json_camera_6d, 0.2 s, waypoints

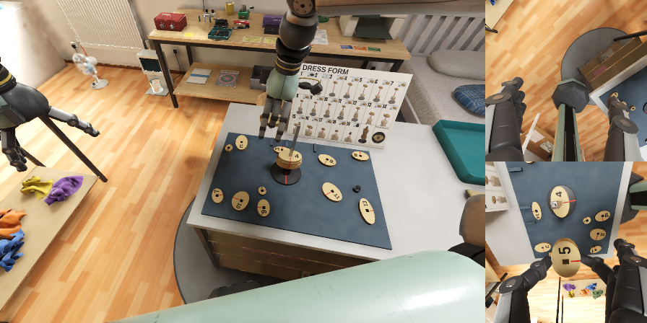R 89 -131 603, -10 60 80, -19 77 -60, 42, tips 0 -31 145, 23 80 144, 0 29 146, -23 84 143. L -425 -39 474, 0 61 79, 82 -45 35, 126, tips 0 76 145, 23 -74 147, 0 -74 147, -23 -74 147. Base. Camera 681, 0 -61 -79
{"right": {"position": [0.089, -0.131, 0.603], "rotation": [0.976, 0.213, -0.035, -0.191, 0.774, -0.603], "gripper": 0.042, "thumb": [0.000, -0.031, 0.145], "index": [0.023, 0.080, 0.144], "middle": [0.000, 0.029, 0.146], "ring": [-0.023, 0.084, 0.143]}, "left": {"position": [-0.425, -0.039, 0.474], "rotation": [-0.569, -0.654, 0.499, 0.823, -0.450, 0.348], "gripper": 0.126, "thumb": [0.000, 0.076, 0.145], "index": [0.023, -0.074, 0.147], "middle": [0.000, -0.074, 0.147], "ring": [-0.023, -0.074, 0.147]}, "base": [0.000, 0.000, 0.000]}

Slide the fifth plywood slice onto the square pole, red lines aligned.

{"right": {"position": [0.170, -0.129, 0.594], "rotation": [0.987, 0.163, 0.002, -0.128, 0.780, -0.613], "gripper": 0.028, "thumb": [0.000, -0.025, 0.144], "index": [0.023, 0.077, 0.145], "middle": [0.000, 0.020, 0.144], "ring": [-0.023, 0.089, 0.139]}, "left": {"position": [-0.424, -0.040, 0.474], "rotation": [-0.563, -0.657, 0.502, 0.827, -0.445, 0.345], "gripper": 0.126, "thumb": [0.000, 0.076, 0.145], "index": [0.023, -0.074, 0.147], "middle": [0.000, -0.074, 0.147], "ring": [-0.023, -0.074, 0.147]}, "base": [0.000, 0.000, 0.000]}
